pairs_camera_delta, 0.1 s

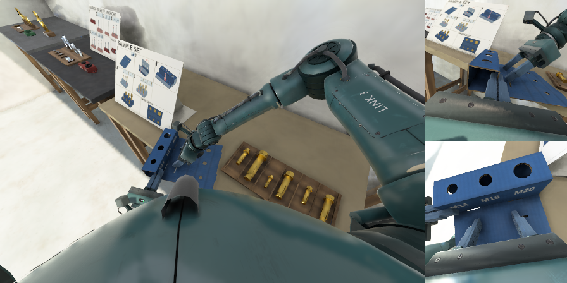R -129 59 602, -57 41 71, 22 -76 61, 67. L -190 111 547, 22 -76 60, 97 17 -14, 2. Base. Head -9 52. Camera 524, 0 -62 -78

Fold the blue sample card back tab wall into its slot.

R: position x=+2 y=+3 z=+5 rotation rx=-0.2 ry=+0.6 rz=-0.5 grip=-3 | L: position x=-8 y=+2 z=+3 rotation rx=-0.5 ry=+0.1 rz=-0.1 grip=-1 | base forward=+0 left=+0 turn_left=+0.0 | head pan=+0.1 tilt=-0.1
